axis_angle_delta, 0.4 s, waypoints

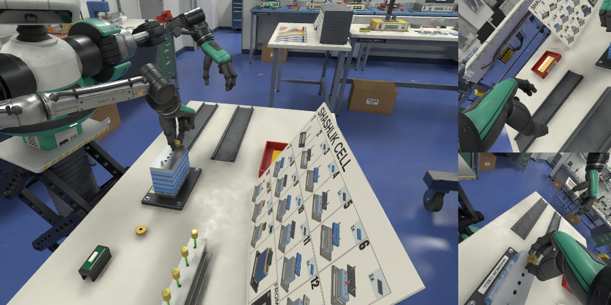R 416 21 121, 0 -1 -100, -23 97 -1, 16, tips 15 32 124, 24 62 126, 6 63 126, -10 40 59, -21 40 53. L 414 322 183, 0 -1 -100, -98 21 0, 77, tips 15 -1 124, 24 -93 125, 7 -93 126, -10 -40 66, -22 -39 59. Base. Camera 776 -516 496, -30 78 -54, 93 36 0

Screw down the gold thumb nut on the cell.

right position: 0.0 0.0 0.0; rotation: 0.00 -0.01 -1.00 40.2; gripper: 0.2; thumb: 0.2 1.1 -0.3; index: -0.1 -0.6 -0.2; middle: 0.0 -0.6 -0.2; ring: 0.0 0.1 -0.2; little: 0.0 0.1 -0.2
left position: 0.0 0.0 0.0; rotation: 0.90 0.42 0.15 0.1; gripper: 7.7; thumb: 0.0 0.1 0.0; index: 0.0 0.0 0.0; middle: 0.0 0.0 0.0; ring: 0.0 0.0 -0.1; little: 0.0 0.0 0.0
base: 0.0 0.0 0.0
